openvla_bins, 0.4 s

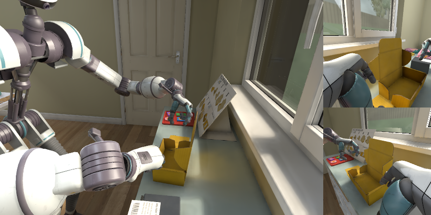R -59 197 622, -16 56 81, 90 -25 35, 83, tips 22 -12 152, 21 127 154, 8 54 93. L 84 79 955, -24 94 -25, -71 0 70, 39, tips 22 -17 145, 22 -98 146, 8 -55 93. Base. Camera 1346, 1 -92 -39

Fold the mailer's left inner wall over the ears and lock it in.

133 123 141 95 90 98 179 128 128 128 128 128 128 128 128 128 134 125 132 142 180 117 80 129 126 124 128 128 128 128 128 128 128 128 128
